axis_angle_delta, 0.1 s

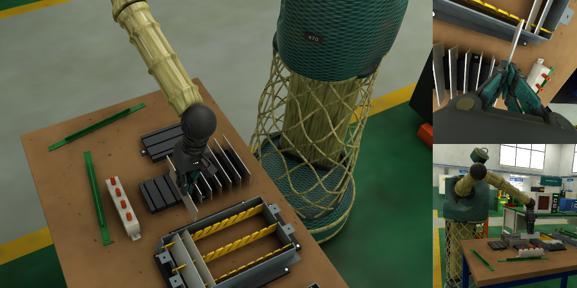R 767 -137 122, 16 -13 -98, 79 -58 21, 2. Base. Camera 1397 290 1166, -58 -30 -76, -46 89 0

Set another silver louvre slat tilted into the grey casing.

position: 2.1 4.7 -0.3; rotation: -0.61 -0.79 0.00 8.3; gripper: 0.0
base: 0.0 0.0 0.0
